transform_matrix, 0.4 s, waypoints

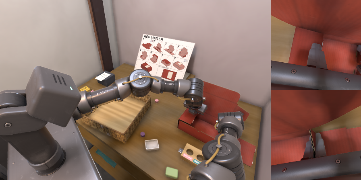R 818 -117 20, 52 16 -84, 29 -96 0, 2. L 740 45 96, 49 13 -86, 25 -97 0, 0. Base. Camera 132 -267 751, 42 66 -62, 82 -57 -5
right matrix: 0.802 0.292 0.520 0.818 0.246 -0.956 0.158 -0.117 0.544 0.001 -0.839 0.020; gripper: 0.002
left matrix: 0.836 0.254 0.486 0.740 0.218 -0.967 0.130 0.045 0.503 -0.002 -0.864 0.096; gripper: 0.000
base: 0.000 0.000 0.000

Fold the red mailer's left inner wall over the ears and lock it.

right matrix: 0.784 0.290 0.549 0.823 0.236 -0.957 0.168 -0.115 0.574 -0.002 -0.819 0.008; gripper: 0.000
left matrix: 0.839 0.254 0.482 0.738 0.221 -0.967 0.124 0.063 0.498 0.003 -0.867 0.094; gripper: 0.040
